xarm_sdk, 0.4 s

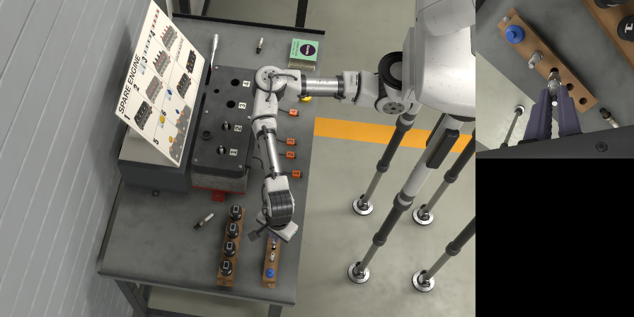R 520 403 117, 0 1 -100, 87 -50 -1, 9. Base. Camera 530 1017 1681, 8 -48 -87, -99 -16 0
arm.set_servo_cartesian([520.4, 402.8, 116.8, -179.7, -0.5, 60.2])
arm.set_gripper_position(67)
base.move(0.0, 0.0, 0.0)

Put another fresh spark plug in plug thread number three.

arm.set_servo_cartesian([525.7, 391.7, 213.0, -179.7, -0.4, 60.2])
arm.set_gripper_position(0)
base.move(-0.1, 0.0, 0.0)
